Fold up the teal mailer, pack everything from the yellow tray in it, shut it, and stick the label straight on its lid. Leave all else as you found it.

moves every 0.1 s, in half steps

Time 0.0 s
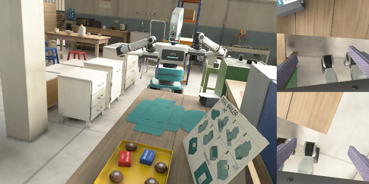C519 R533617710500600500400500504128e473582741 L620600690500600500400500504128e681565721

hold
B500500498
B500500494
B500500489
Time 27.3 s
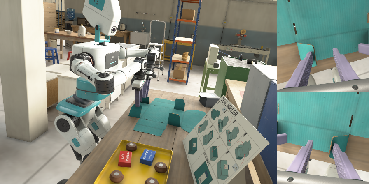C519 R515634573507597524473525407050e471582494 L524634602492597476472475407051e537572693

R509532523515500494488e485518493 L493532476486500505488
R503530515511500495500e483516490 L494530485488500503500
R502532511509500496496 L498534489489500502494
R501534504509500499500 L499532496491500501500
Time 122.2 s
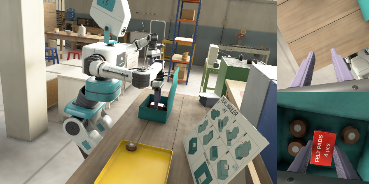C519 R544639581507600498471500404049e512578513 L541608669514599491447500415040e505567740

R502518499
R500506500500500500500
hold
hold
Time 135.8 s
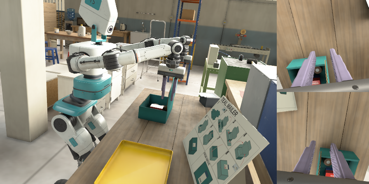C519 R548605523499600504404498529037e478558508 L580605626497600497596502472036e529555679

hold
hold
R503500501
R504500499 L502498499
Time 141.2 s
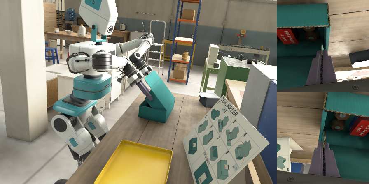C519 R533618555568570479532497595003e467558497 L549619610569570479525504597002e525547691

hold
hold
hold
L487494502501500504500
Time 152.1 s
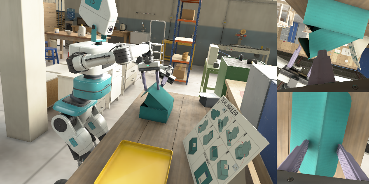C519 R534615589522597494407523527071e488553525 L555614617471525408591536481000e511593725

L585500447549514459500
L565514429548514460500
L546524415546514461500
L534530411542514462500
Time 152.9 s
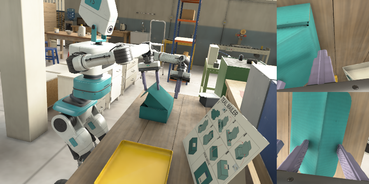C519 R534615589522597494407523527071e488553525 L572624586482581444596502472000e533574678

L483558451502500496500
L479556456
L481546469
R502504499499500498496 L482530481
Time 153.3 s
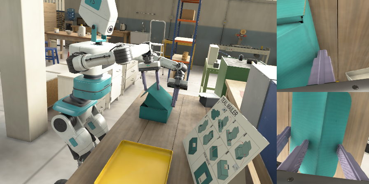C519 R534615589522597494407523527071e488553525 L568636576484582445596500472000e533579673

R509508496496500491500 L487514492e499498506
R517512493493500478489 L493504497500500500500
R514514493491500470500
R508516494490500468484
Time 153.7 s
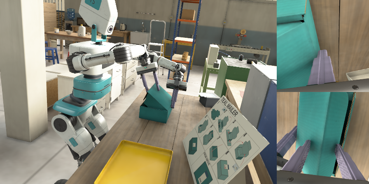C519 R536617588538592489412540525056e487552524 L567637576485582445596500473000e533579673

R505514497492500471500
R503514501494500477496
R500514500495500486500e501494509
R497516499498500494497
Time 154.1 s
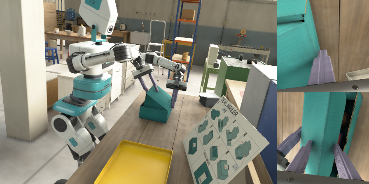C519 R536620588551585485419553524053e487551525 L567637576485582445596500473000e533579673

R496518501501500502500
R494518502501500509497
R494518502504500517500
R494516502506500523508
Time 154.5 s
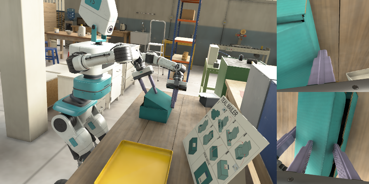C519 R535623588545588487415547525051e488552525 L567637576485582445596500473000e533579673

R488512503508500526500
R479510505509500530519
R476512507510498536500
R478512507512500538500
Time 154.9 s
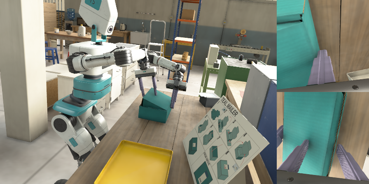C519 R531625589523597493407524527070e488555524 L567637575484582445596500472000e533579673

R482520505511500534500
R488526503508500526500
R492526503504500517500
R496524501501500509500
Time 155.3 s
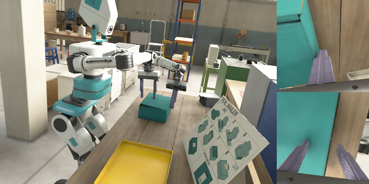C519 R529630590508600498404508528070e490560524 L567637576484582445596500472000e533579673

R496522501
R498518501
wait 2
R500506500
hold
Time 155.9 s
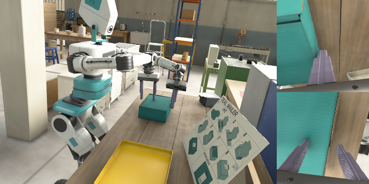C519 R529632590507600498404507528070e490562524 L567637576484582445596500472000e533579673

R498502501 L501498502
R494480502 L508480512
R491454501501498502460 L515454521
R495434489501500502460 L521430534498498501500
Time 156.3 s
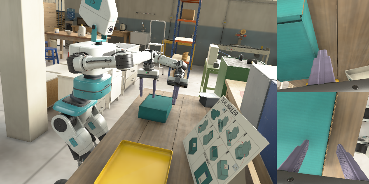C519 R528625590507600498404507527070e490560524 L569630579484582445596500472000e533577674

R504430471501500502460 L525422544496494505528
R526448439502500503500 L523440559488480521500
R547470410503500505500 L519464567477464537500
R555482399505500504500 L516484569472454548500
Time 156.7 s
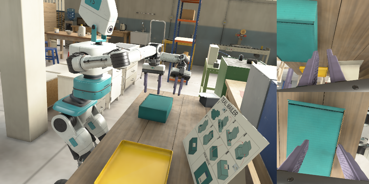C519 R535615574504600501404503528070e485557518 L574619592482571432598517491028e532575687

R548486404504500502500 L513492569471452549500
R538488425 L513494569470450548500
R527492450500500500460 L516494569470450548500
R514496474500500500472 L517496571469452550500
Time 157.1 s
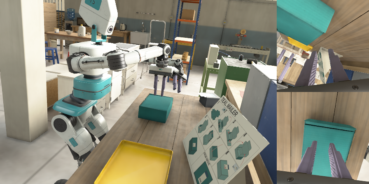C519 R542613560503600504404501528027e482558512 L577617608490547412583553519028e524585709

L519496570469452550500e449528578
L525498568470452548500e448518572
Re499492503 L535500566471452546500e449518559
L551508560470452548500e459522540
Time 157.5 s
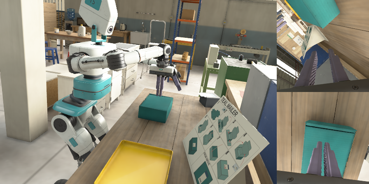C519 R542613560503600503404502527006e481558512 L584617622512525404547584528028e513590724

L564512555470452548500e471522525
L578518551471450546500
L588520547471450546500
L592522549470450548500
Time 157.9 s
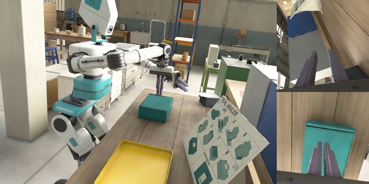C519 R542613560503600503404502527006e481558512 L602621634541513410504599516028e508595727

L588524547471452546500
L572520538477460537500
L552514527485472527500
L526508514493484515500
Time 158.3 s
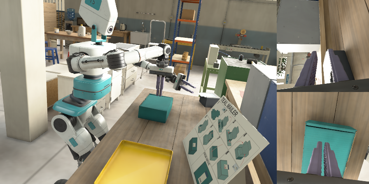C519 R542613560503600503404502527006e481558512 L616625641560513421476597498028e509597726

L509502503498494504500
hold
L499500498
L500502500
L510512500
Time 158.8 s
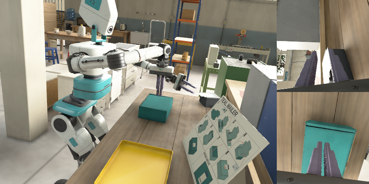C519 R542613560503600503404502527006e481558512 L616625641561513422476597497028e509598726

L522524500500500500492
L530526501
L536518502
L534508503
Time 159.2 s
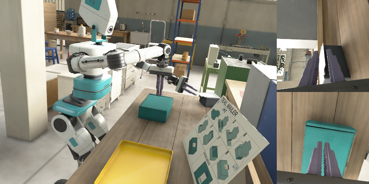C519 R542613560503600503404502527006e481558512 L622630642560513421476597497020e513601719

L528504502
L517500503
L506496501
L500496500
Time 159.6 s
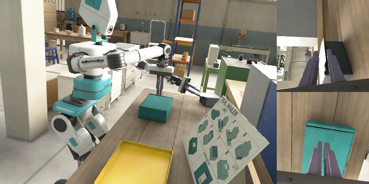C519 R542613560503600503404502527006e481558512 L626630642561513421476597497020e516601716

hold
hold
L500500500500500500480
hold
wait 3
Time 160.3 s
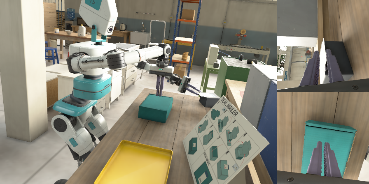C519 R542613560503600503404502527006e481558512 L626630642561513422476597498006e516600716

hold
hold
hold
L496482498
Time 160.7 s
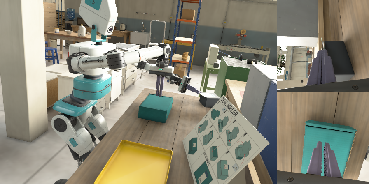C519 R542613560503600503404502527006e481558512 L626629642561513422476597497000e516601716

L491458497
L476440490500502500500
L464438483500504500500
L442458465500508500500
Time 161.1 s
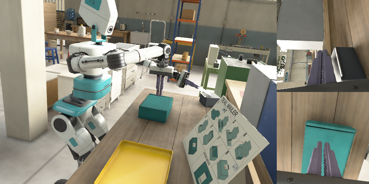C519 R542613560503600503404502527006e481558512 L620617639559513421476597498000e513594722

L421478448500510500500
L409492438500512500500
L408496437500514500500
L408498437500514500500
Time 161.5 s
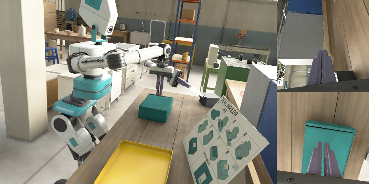C519 R542613560503600503404502527006e481558512 L600615626552513416476597500000e508592729

L407498438498514501500
L407496438498514501500
L405498436500514500500
L405498436500514500500
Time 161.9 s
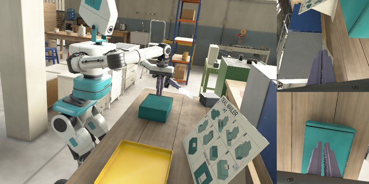C519 R542613560503600503404502527006e481558512 L579615612544513411475597502000e505593731

L407498438500512500500
L407498438500512500500
L405498436500514500500
L405498436500514500500
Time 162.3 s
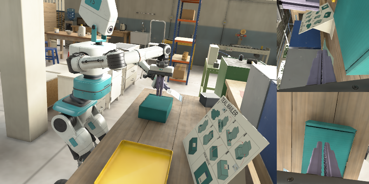C519 R542613560503600503404502527006e481558512 L558614598535513407476597505000e506594730

L407496438500514500500
L410498440500514500500
L417498446500512500500
L435498458500510500500
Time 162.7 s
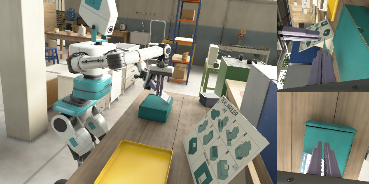C519 R542613560503600503404502527006e481558512 L539613585527513404476597507000e511596725

L454498471e509518482
L475500485500504500500e502516489
Le501502497
hold
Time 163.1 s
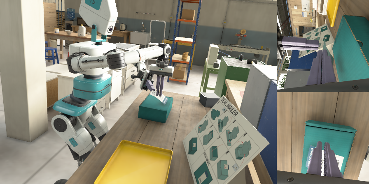C519 R542613560503600503404502527006e481557512 L535613583525513404477597507000e512599722

hold
hold
hold
R509506513500502500500 L503512501
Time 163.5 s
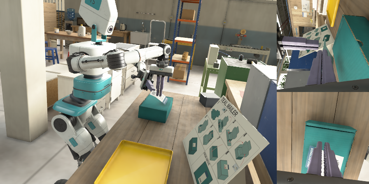C519 R542613560503600503404502528006e481557512 L535614583524513404477597507000e512599722

R519514528 L504524502
R527520540 L504528502
R529524546499502498500 L501526502
R530528547 L492528503
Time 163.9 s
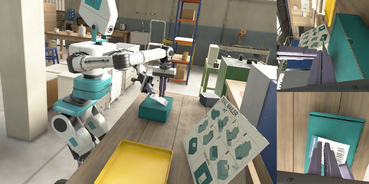C519 R548618569503600503404502529006e487559519 L535620583524513404477597507000e510603722

R528530544 L486528505
R520534530500502500500 L483526504
R511536517 L485524503
R505534507 L489518502
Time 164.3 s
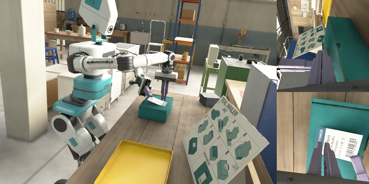C519 R552625575503600502405502530006e491562526 L532625584524513404477597507000e506608723

R501532502 L494512502
R500526500
R500522500
R500518500
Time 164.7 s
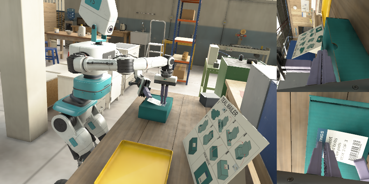C519 R552630575503600503405502530006e492565526 L532626584525513404477597507000e505610723

R500514500 L500500500498500501510
L500502500498500501509
R500514500 L500502500500500500500
L500500500
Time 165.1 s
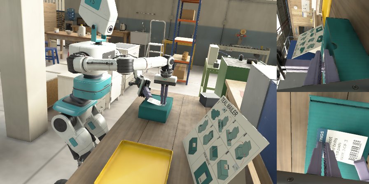C519 R552631575503600502405503530006e492565526 L532627584525513404477597507008e505610723

hold
hold
hold
hold
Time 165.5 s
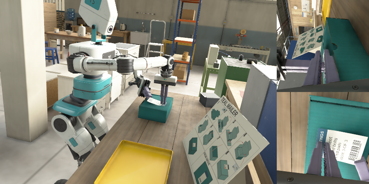C519 R552631575503600502405503530006e492565526 L531626584525513404477597507008e505610723

L495498518
L495496535501502504500
L507496542502506518500
L517496539504510531500
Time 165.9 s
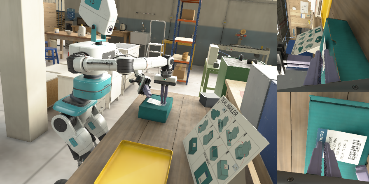C519 R552631575504600502405503530006e492566526 L532626591520516403468594509008e503605728

L524500535505512535500
L525506526504512531500
L517518515504508519500
L507526503
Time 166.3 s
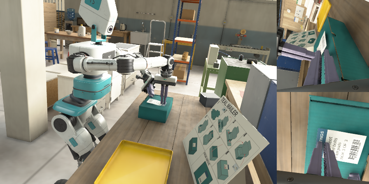C519 R552631575503600502405503530006e492565526 L535627596510521403452587514008e507591730

R496512501 L502520499
R489510502
R476510507 L502516499
R462510512
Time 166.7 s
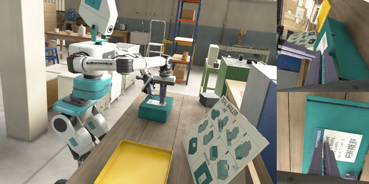C519 R550631575504600502405504530004e491565524 L535628596509520402452587513006e506592730

R452510516
R445512518
R444512517
R444510517
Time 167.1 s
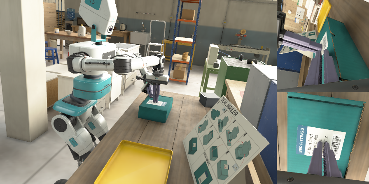C519 R541631578505600502405504530005e489565520 L535628596509520402452587513006e506593730

R450510515
R456512513
R468512510
R478512507
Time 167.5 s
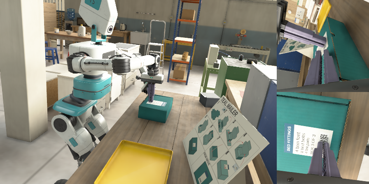C519 R533631581505600502405504530004e487564518 L535628596509520402452587513006e506592730

R486512505
hold
hold
hold
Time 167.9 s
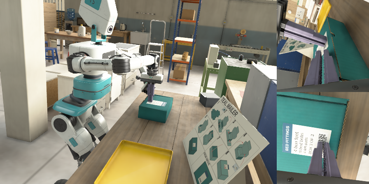C519 R532631581505600502405504530005e487564517 L535628596509520402452587513006e506593730

R494488502 L502488499
R492464498499500503540 L504462502504498502540
R489440481500500500540 L509440528502500503540
R476436458501500502540 L521436559505500507540
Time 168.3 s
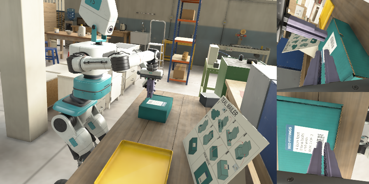C519 R530622578504600502405503530014e485561516 L537619601510522403450585515008e506584732

R463446431501500502540 L532444585504500509540
R453456411500500500526e434482429 L538454602503500512539
R449460404e424486428 L537462608505500514500
R448462402e420492433 L536464602505502514500
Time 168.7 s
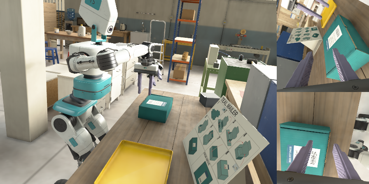C519 R520612559504600503405503530051e472557502 L545609623508526404442580517050e493575742

R450464406 L530474579503502512500
R454466415 L520482554503500508500
R464476433 L510492529
R476484454
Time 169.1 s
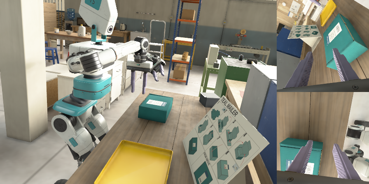C519 R511606542504600503405503530051e456558491 L548605633506528404438576518050e487575745

R489492476
L502500499
hold
hold
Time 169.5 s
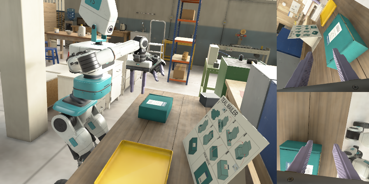C519 R510605540503600503405503530051e454558490 L549605633506528404438576518050e487575745

hold
hold
hold
hold
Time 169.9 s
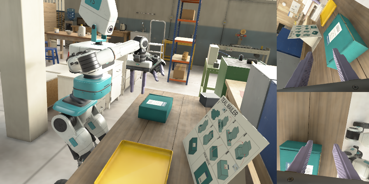C519 R510605540503600502405502530051e454558490 L549605633506528404438577518050e487575745

hold
hold
hold
hold
